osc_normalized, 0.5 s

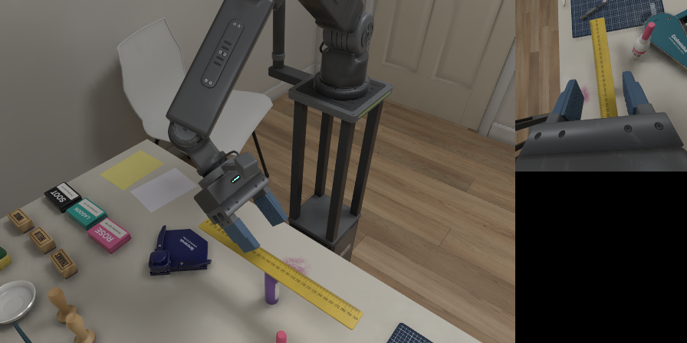R 481 161 171, -3 76 -64, 100 3 -1, 58. Camera 788 434 632, -57 -52 -64, -66 75 -2

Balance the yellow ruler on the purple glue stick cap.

[0.005, -0.269, 0.233, 0.000, 0.000, 0.000, -0.23]
